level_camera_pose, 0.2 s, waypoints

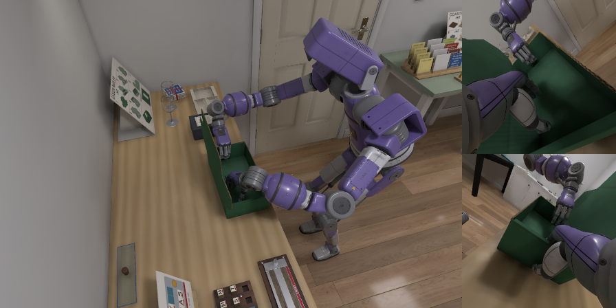R -44 986 972, 3 99 -15, 26 -16 -95, 14, tips 14 32 123, 16 61 125, 4 62 124, -12 63 121. L 2 962 730, -21 97 -7, 34 1 -94, 63, tips 15 -8 125, 21 -85 126, 4 -87 126, -13 -88 122. Base. Camera 1820, -2 71 70, 100 2 0
R489746493503599485526484405014t500500500i500500500m500500500r500500500 L501741433479597493534501406063t500500500i500500500m500500500r500500500 B500500500

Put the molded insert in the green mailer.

R490738493502600491526491404042t501483501i502516500m500513500r500513501 L503733433488599497535501406065t500501500i499498499
